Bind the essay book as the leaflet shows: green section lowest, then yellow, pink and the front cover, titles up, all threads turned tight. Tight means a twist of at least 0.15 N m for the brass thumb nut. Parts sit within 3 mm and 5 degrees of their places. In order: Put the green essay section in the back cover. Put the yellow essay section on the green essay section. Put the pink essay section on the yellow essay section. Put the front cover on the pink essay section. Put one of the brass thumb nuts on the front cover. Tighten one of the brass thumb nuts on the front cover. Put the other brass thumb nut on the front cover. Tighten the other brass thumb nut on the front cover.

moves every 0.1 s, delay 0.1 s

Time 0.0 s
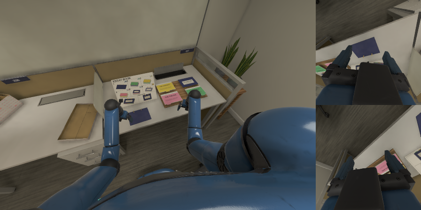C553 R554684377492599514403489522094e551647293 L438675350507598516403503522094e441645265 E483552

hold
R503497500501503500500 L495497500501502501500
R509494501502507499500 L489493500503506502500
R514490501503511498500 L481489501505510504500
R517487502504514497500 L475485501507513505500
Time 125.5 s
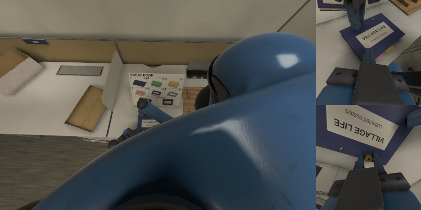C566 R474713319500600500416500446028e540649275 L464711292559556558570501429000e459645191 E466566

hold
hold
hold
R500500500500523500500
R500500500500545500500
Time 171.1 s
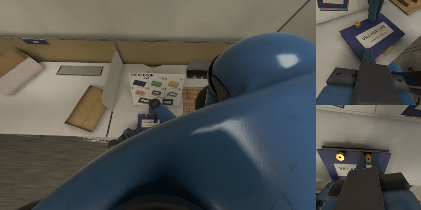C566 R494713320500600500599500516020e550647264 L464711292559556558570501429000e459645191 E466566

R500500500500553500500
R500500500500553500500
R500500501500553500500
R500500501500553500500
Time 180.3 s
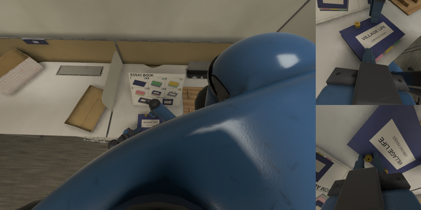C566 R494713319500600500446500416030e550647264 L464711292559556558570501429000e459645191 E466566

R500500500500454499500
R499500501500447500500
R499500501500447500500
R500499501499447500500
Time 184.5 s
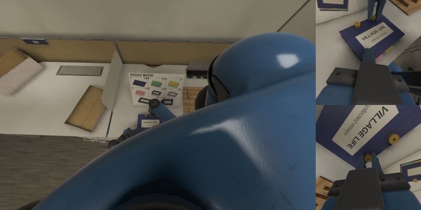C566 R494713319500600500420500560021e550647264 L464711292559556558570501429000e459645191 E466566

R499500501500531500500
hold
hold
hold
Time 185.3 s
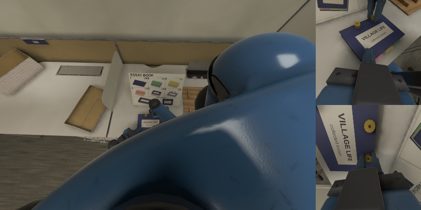C566 R494713320500600500487500599021e550647264 L464711292559556558570501429000e459645191 E466566

R499500501500530500500
R499500501500511500500
hold
hold
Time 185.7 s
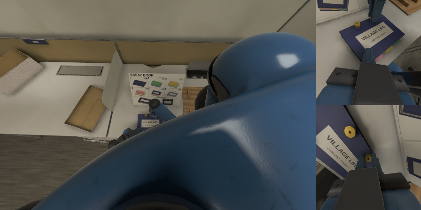C566 R494713320500600500531500595021e550647264 L464711292559556558570501429000e459645191 E466566

R499500501500522500500
R499500501500544500500
R499500501500551500500
R499500501500548500500
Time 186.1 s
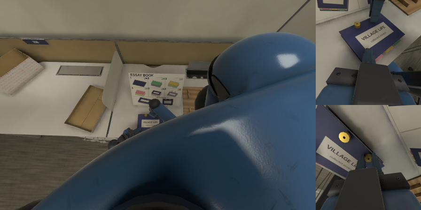C566 R494713320500600500560500580021e550647264 L464711292559556558570501429000e459645191 E466566

R499500501500531500500
hold
hold
hold
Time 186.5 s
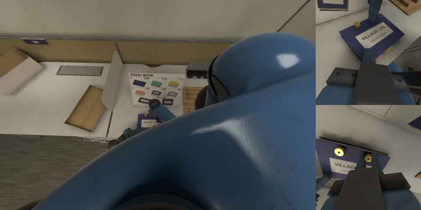C566 R494713319500600500589500545021e550647264 L464711292559556558570501429000e459645191 E466566

R499500501500522500500
R499500501500544500500
R499500501500551500500
R499500501500548500500
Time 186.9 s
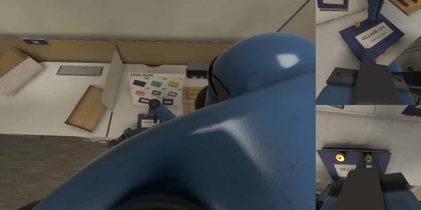C566 R493713319500600500599500515021e550647264 L464711292559556558570501429000e459645191 E466566

R499500500500531500500
hold
R499500500500502500500
hold
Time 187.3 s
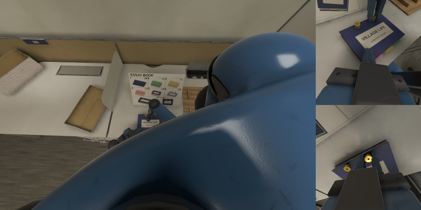C566 R493713319500600500595500469022e550647264 L464711292559556558570501429000e459645191 E466566

R499500501500503500500
R500500501500521500500
R500500500500541500500
R499500500500549500500
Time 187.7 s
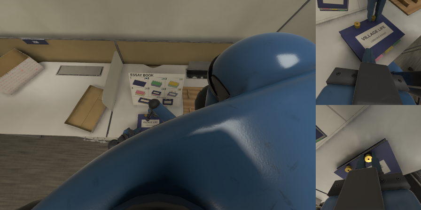C566 R494713320500600500590500455021e550647264 L464711292559556558570501429000e459645191 E466566

R499500500500548500500
R500500501500530500500
R500500501500511500500
hold
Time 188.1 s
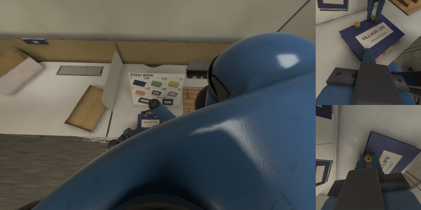C566 R494713319501600500547500412022e550648264 L464711292559556558570501429000e459645191 E466566

hold
R500500501500521500500
R500500501500543500500
R499500500500550500500
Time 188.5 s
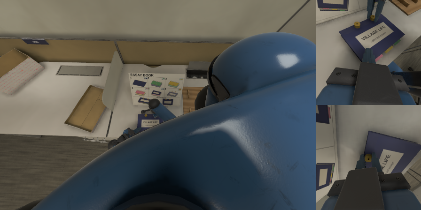C566 R494713320501600500533500406021e550648264 L464711292559556558570501429000e459645191 E466566

R499500500501548500500
R500500501500531500500
R500500500500511500500
hold
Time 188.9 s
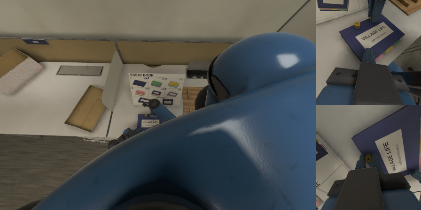C566 R494713319500600500471500404022e550648264 L464711292559556558570501429000e459645191 E466566

hold
R500500500500499500514 L501506499
R500499500500499501518 L500506498498500501500
R500497500 L499496496
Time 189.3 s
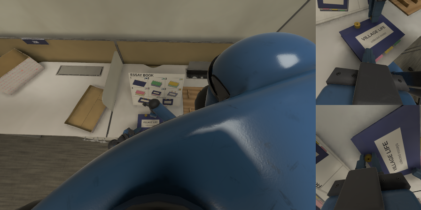C567 R493713319501600500470500405021e550648264 L464711292559556558570501429000e459645191 E466566

R500494500500500500522 L498484493498500502510
R500489500 L497479490500502508500
R500485500 L498483485502503514520
R500480499500499500500 L498487483502504517500
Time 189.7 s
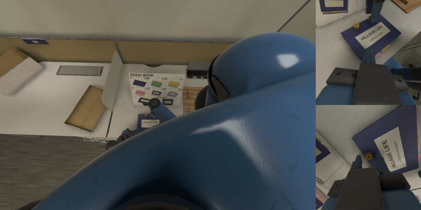C567 R494710319500600500470500405043e551647263 L464705288554562556568506427003e461644186 E466566

R501475499501498501505 L497489483502504517517
R505475495504495503500 L497491483502503517500
R509478491508492505504 L497493482501503517505
R511482489510489506500 L496493482501504517500
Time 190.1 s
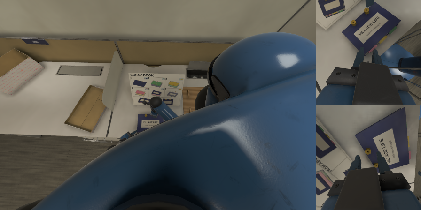C567 R495700318496600504475503403053e553647261 L462701280540573555560525424032e462639174 E466566

R512485489511488507503 L495491482501504517504
R512486489511488507500 L494489484502503517500
R512486489510488507500 L493486486504503517503
R511485489510488506500 L493483490506504516500
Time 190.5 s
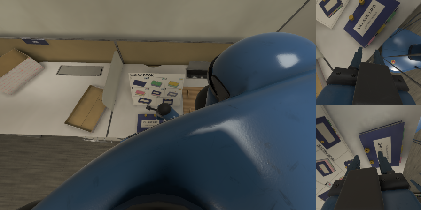C566 R500692313484597519492518402055e566640250 L460696273522580556547541422040e453633163 E466566

R510483489511488506504 L493481493507504514500
R510482489511489507500 L495483496506504511500
R510482490511490506500 L497486498505503507500
R508484492509492504500 L499492499503501504500
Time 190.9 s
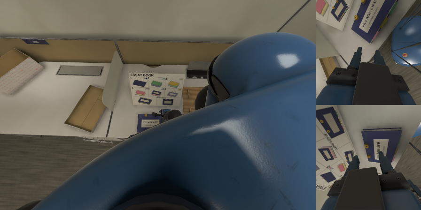C567 R505685308470591530506533406059e579629237 L458688270511578562533556424039e440627156 E466566

R505487495506494503500
R502493498503497502500 L500501501500500500500
hold
hold
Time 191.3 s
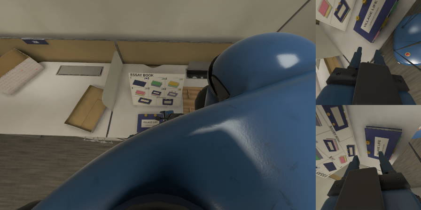C567 R507680306464587535512541410059e584621230 L457687270509577563532558425039e436626156 E466566

hold
hold
hold
hold
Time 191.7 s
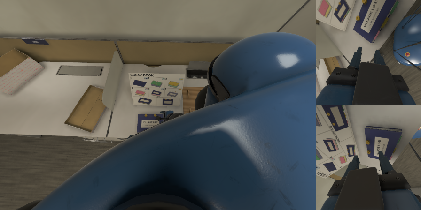C567 R507680306464587535512541409059e584621230 L457687270509577563532558425039e436626156 E466566

hold
hold
hold
hold
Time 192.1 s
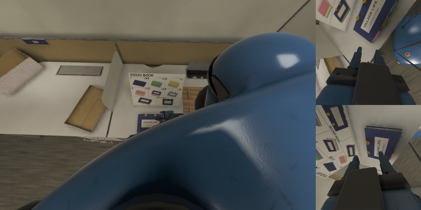C567 R507680306464587534512541409059e584621230 L458687270509577563532558425039e436626156 E466566

done
